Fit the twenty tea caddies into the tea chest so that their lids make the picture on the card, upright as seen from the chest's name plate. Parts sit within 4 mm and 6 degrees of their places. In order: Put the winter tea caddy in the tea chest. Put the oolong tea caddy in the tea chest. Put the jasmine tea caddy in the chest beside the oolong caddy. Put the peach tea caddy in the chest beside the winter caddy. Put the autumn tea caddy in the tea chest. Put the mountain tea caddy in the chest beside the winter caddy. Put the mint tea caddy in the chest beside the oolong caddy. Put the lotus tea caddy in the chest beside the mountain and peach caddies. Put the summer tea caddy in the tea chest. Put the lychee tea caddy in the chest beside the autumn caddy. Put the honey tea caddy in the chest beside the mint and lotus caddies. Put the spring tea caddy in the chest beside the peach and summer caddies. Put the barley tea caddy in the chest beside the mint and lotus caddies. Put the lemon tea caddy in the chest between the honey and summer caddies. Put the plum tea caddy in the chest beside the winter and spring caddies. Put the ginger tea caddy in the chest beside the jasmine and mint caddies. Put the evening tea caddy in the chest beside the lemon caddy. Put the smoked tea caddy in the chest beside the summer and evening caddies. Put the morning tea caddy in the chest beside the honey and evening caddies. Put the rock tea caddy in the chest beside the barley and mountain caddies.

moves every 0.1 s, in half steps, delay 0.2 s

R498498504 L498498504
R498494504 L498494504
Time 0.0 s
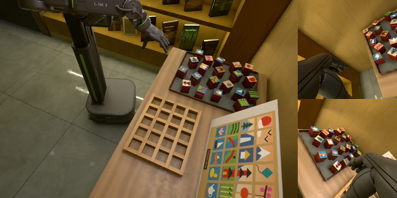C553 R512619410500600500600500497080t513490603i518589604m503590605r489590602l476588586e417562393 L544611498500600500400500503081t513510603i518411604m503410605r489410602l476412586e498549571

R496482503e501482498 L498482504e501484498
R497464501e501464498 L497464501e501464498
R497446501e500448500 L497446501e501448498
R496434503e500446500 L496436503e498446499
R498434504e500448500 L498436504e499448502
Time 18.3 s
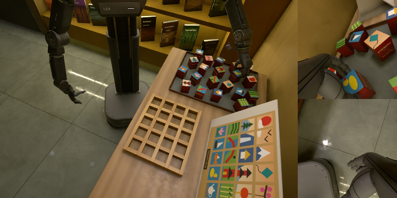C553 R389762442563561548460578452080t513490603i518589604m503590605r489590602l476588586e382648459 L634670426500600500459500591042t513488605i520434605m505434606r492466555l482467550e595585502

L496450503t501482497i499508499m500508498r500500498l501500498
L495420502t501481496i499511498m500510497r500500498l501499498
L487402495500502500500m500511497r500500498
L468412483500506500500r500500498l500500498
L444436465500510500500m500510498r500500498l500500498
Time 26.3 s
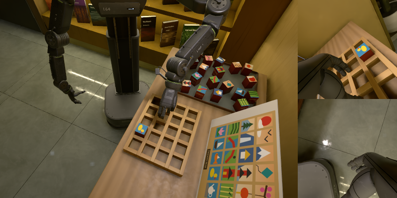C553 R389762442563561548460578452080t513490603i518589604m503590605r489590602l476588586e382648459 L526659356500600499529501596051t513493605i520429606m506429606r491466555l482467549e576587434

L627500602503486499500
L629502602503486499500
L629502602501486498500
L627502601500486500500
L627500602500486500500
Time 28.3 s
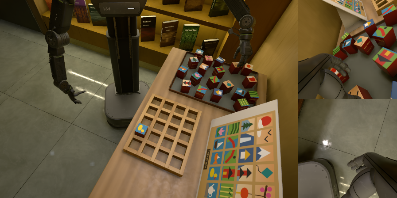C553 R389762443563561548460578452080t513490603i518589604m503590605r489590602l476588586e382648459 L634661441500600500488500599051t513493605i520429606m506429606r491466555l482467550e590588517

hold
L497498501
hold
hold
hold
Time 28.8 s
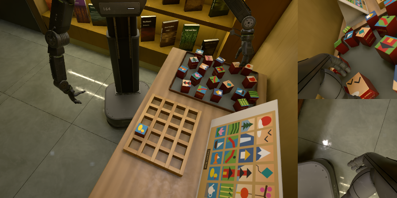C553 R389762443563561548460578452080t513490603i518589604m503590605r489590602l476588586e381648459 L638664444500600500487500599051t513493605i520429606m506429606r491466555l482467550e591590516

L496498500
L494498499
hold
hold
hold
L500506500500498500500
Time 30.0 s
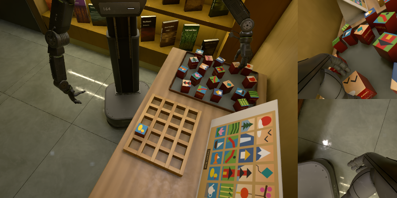C553 R389762443563561548460578452080t513490603i518589604m503590605r489590602l476588586e381648459 L638668444500600500486500599051t513493605i520429606m506429606r491466555l482467550e591591514

hold
hold
Lt500498500i500502500m500503500
Lt500496500i500505500m500505500
Lm500505500
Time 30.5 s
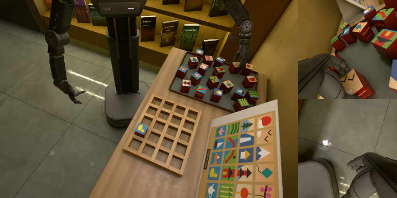C553 R389762443563561548460578452080t513490603i518589604m503590605r489590602l476588586e381648459 L638670444500600500486500599051t513493605i520429606m506429606r491466555l482467550e591591513

Lt500496500i500505500m500505500
Lt500496500i500504500
L497494501t499500500i500501500m500501500
L497474501t500493499i499503499m500503499
L495450497500498500500t501486498i499506499m500507498r500500498l500500498
L484420483500494500500t502481496i499509498m500509497l501500498
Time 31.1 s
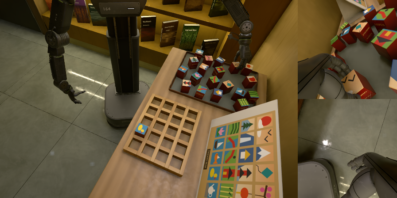C553 R389762443563561548460578452080t513490603i518589604m503590605r489590602l476588586e382648459 L638670444500600500486500599042t513490605i520435606m506435606r491466555l482467550e591591513

L468404467500490500500t501482497r500500497
L445412441500482500500t501481496i499511498m499511497l501499498
L427434417500476500500m499510498r500500498e505460491
L408464396499468502500r500500498l500500498e513470468
L399484384497466501500e520488447
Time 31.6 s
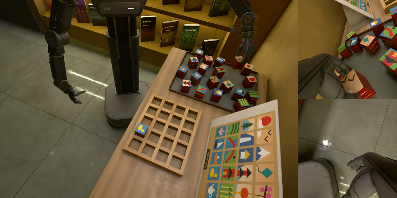C553 R389762443563561548460578452080t513490603i518589604m503590605r489590602l476588586e382648459 L634655439500600501481500598039t513487604i520436605m506436605r492466552l482467547e590584517

L395496379497462501500r500500498l500500498
L395498379497462501500
L395496379498462499500
L395496379498462499500r500499498l500499498
L395496379498462499500
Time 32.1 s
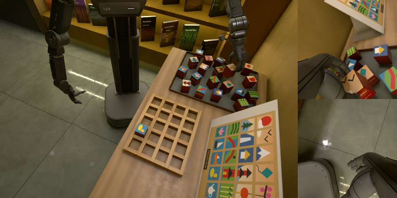C553 R389762442563561548460578452080t513490603i518589604m503590605r489590602l476588586e382648459 L613651414500600501457499590039t513488604i520436605m505436605r492466550l482466545e595581505

L395498379498462499500
L395498382498462499500
L394498381498462499500e467510334
L394496381497462501500i500510499r500499499l500499500e451506335
L394496381499464502500e431500333
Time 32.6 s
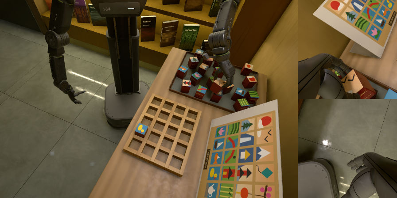C553 R389762442563561548460578452080t513490603i518589604m503590605r489590602l476588586e382648459 L590651387500600501433500575039t513488604i520436605m505436605r492466548l482466543e596585475

L393498383500464500500e410484333
L394502386500464500500e390470338
L406520397499468497500t500483497i499509498r500499500e376470356
L420538412498472499500m500509497e374486380
L443548437498480499500t500484498e398512415
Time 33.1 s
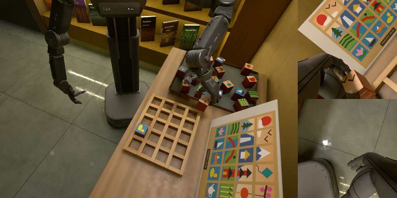C553 R389762442563561548460578452080t513490603i518589604m503590605r489590602l476588586e382648459 L565651359499600501414499550039t513488604i520436606m505436605r492465547l481465543e575582432

L463548459498488499500i499508499m500508498e426526448
L483534482t501482497
Lt502481497i499508499m499509498
L501504503
hold
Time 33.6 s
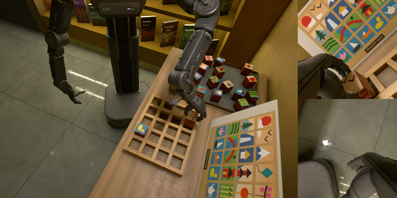C553 R389762442563561548460578452080t513490603i518589604m503590605r489590602l476588586e382648459 L555660347500600501408500540039t512488605i520437605m506436605r492464547l481465543e560584420

Lt501483497m500508498
hold
Lt501484498i500507499
hold
L503498504t501485498
Li499507499m500507498
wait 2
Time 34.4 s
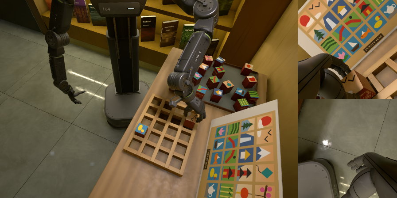C553 R389762442563561548460578452080t513490603i518589604m503590605r489590602l476588586e382648459 L555661347500600500408500540039t513488605i520436605m505436605r492464547l481465543e560584420

hold
L501500498500498500500
L502502496500496500500
L502506496
L500508500
L499510502
L501512503
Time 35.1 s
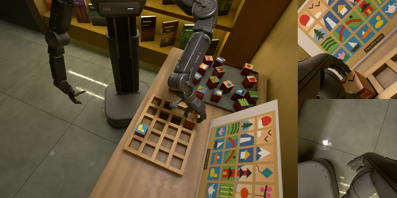C553 R389762442563561548460578452080t513490603i518589604m503590605r489590602l476588586e382648459 L556661346500600500408500538039t513488605i520436605m506436605r492464547l481465543e559585420

L501512503
L501512503
L501512503
L501512503
L501512503
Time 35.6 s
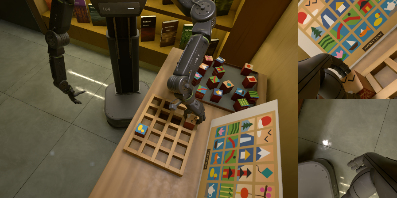C553 R389762442563561548460578452080t513490603i518589604m503590605r489590602l476588586e382648459 L555664346500600500408500538039t513488605i520436605m506436605r492464547l481465543e559587419

L501512503
L499512502
L499512502
L499512502
L501512503
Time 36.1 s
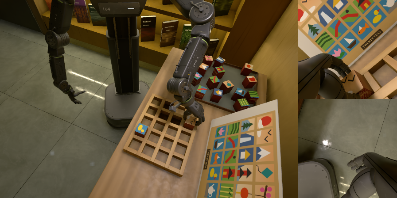C553 R389762442563561548460578452080t513490603i518589604m503590605r489590602l476588586e382648459 L556667346500600500408500538039t513488605i520436605m506436605r492464547l481465543e558589419

L501510503t502484497
hold
hold
Lt502487498i500506499m499507498
L501500503t500495500i500503500m500503500
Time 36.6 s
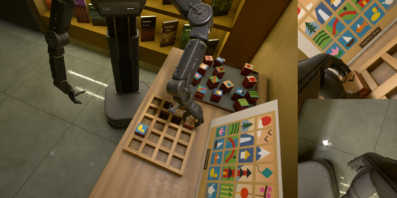C553 R389762442563561548460578452080t513490603i518589604m503590605r489590602l476588586e382648459 L555670346500600500408500538039t513488604i520436605m506436605r492464547l481465543e557591419

L501498503t500501500i500499500m500499500
L501494503t500501500
L501478503t500502500i500498500m500498500
L503460504t500502500i500498500m500498500
L516444513500504500500t500505500i500494500m500494500r500500501l500500501e531458514
L535442528500512500500t500503500r500501504l500502502e551452528
L567458552500522500500t500501500r500501503l501503503e583454556
L597478573499530502500t500499500r500502505l500501503e605466584
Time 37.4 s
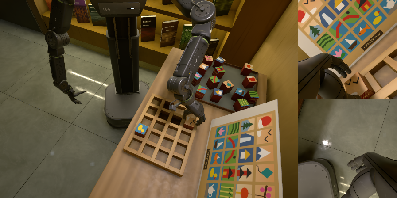C553 R389762442563561548460578452080t513490603i518589604m503590605r489590602l476588586e382648459 L556664346500600500408500539047t513492605i520432606m506432606r492464547l481465543e559587420

L618494589499538502500r500500503l500500502
L626500595501540503500r500499503l500500501e611498628
L628500596502542501500r500500502l500500501
L628498596500542500500l500500501
L628498596500542500500l501500501
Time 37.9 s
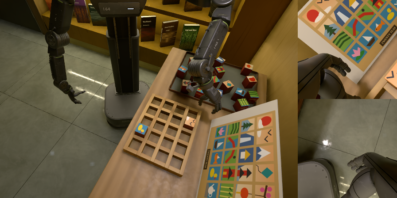C553 R389762442563561548460578452080t513490603i518589604m503590605r489590602l476588586e382648459 L576659361500600500419500559052t513493605i520429606m506429605r492465553l482467547e581580439

L627500598500542500500r500501501l501501503
L629500597500542500500
L629500597500542500500
L628498596500542500500
L628498596501542498500
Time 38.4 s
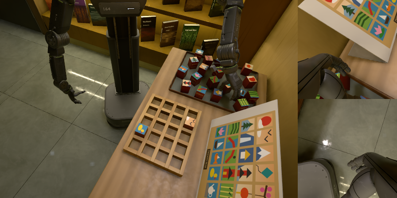C553 R389762442563561548460578452080t513490603i518589604m503590605r489590602l476588586e382648459 L604659382499600500442499581051t513493605i520429606m506429605r492466555l482468550e595582469

L628498596499542497500
L628500596499542497500
L623506592500542500500
L614512584498538499500
L588518561496532498500
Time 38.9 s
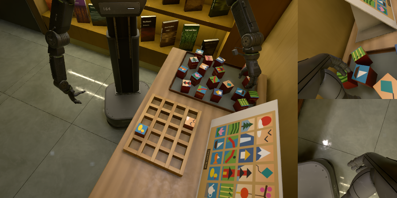C553 R389762442563561548460578452080t513490603i518589604m503590605r489590602l476588586e382648459 L632660403499600501470499595051t513493605i520429606m506429605r492466555l482468550e597584485

L558522540496522498500
L528516520
hold
L501500503
hold
